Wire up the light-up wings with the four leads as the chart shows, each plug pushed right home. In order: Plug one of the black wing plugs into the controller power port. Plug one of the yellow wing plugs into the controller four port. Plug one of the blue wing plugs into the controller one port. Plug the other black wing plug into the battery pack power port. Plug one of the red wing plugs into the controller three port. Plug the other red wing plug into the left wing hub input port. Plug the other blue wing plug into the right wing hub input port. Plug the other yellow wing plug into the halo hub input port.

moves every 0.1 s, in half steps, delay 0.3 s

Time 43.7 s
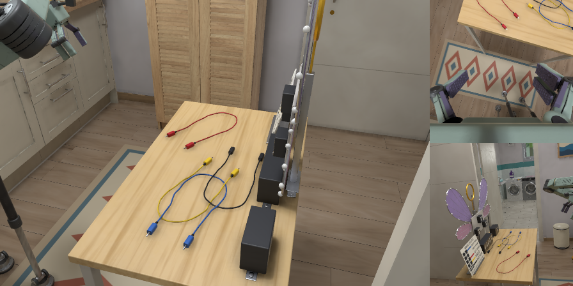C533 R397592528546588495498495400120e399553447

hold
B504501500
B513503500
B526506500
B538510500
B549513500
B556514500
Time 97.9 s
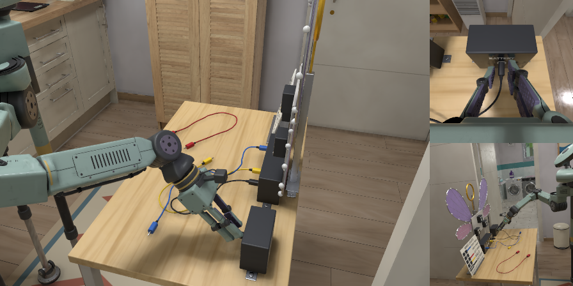C533 R513650397564575481472500404026e404584355

R423448527501462502500e397450498
R418454531501452502500e385450504
R420460532501450502500e387458510
R431468528501456502500e405468514
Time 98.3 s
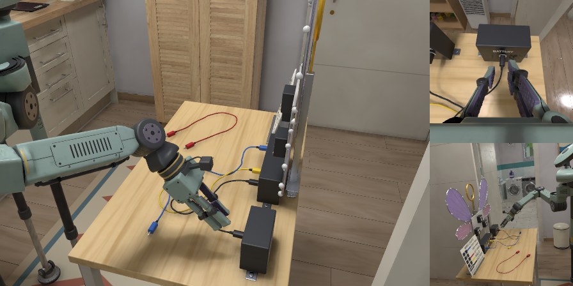C533 R506643399565575484476500403026e394578354

R448478522503468501500e431480514
R465486514502480499500
R482494508500490500500
R494498502
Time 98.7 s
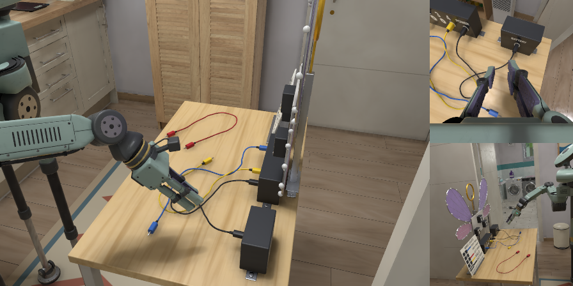C533 R489634405566575505508499400026e372570356

R500500500
hold
hold
R501500504502498499500
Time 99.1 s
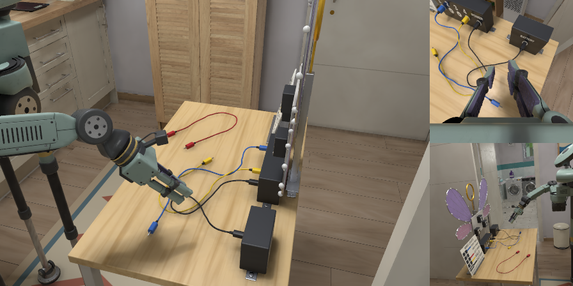C533 R483631408564575513521499402026e365568357

R504500518506494500500
R507498538511490500500e516498499
R508496559515486499500e525494498
R510494577518482498500e535498496
R511488593525478498500e540502494
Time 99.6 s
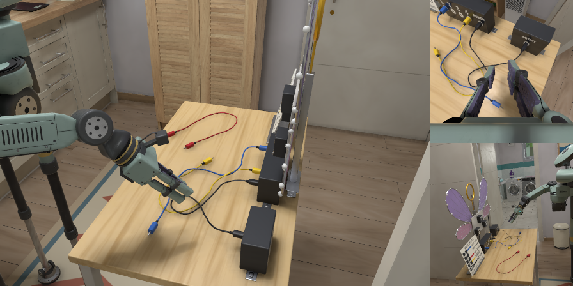C533 R483631410564575516523501403026e366569357

R512480608530474496500e549504496
R512470619536474494500e554502496
R511460628540474492500e563502499
R512452631544476491500e570506501
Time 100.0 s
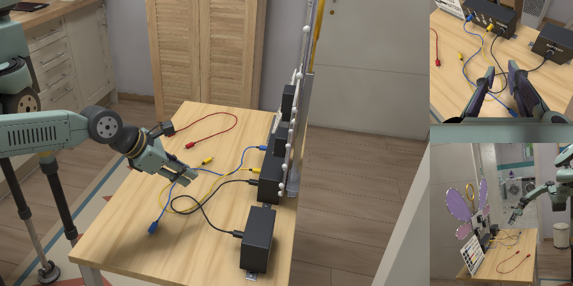C533 R485630425562571534534514407026e373568356

R516444626545480491500e575508503
R519436622549486489500e581510508
R526432616549492489500e587510512
R532434603548500492500e589510520
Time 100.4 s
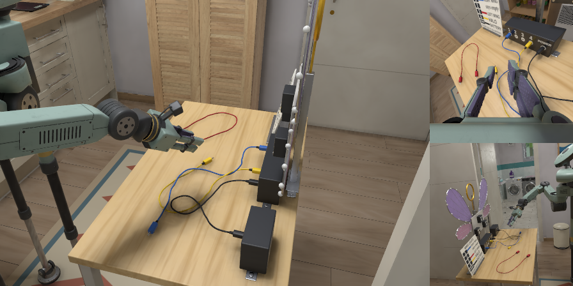C533 R487623448557558559550533420026e386568356

R542440589545508495500e591508525
R552454575539516497500e594508533
R558472562532524501500e594506539
R560494551523532507500e592504544
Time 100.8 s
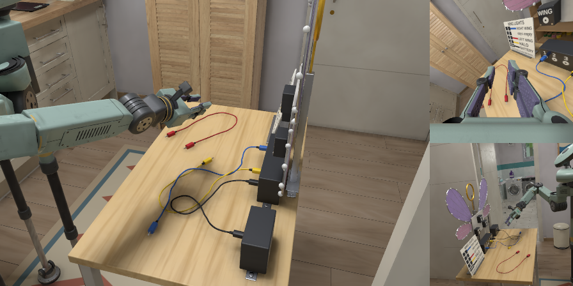C533 R493609476554527580559555441026e404568359

R560518538512538511500e591504553
R554544528501540515500e586502559
R545568520490542518500e584504566
R529584511478540521500e575498569
